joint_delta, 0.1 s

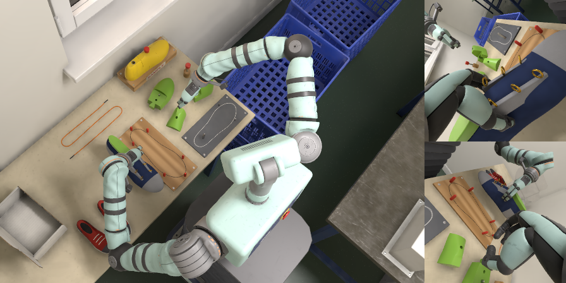R joints -67 145 60 105 156 -34 -69, 452 -173 969, 19 0 -98, 0 100 0, 8, tips 14 25 90, 15 54 92, 5 36 62. L joints 34 30 -18 115 96 -108 -11, 446 108 918, 26 0 -97, 0 100 0, 48, tips 13 -8 105, 18 -68 105, 4 -68 105. Torso joints 252. Base. Camera 39 414 2436, 15 -34 -93, -74 -66 12

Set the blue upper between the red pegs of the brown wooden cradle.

R501500498502499502499501t500500500i500500500m500500500 L538447440492439510550485t500480497i499514498m500508498 B500500500
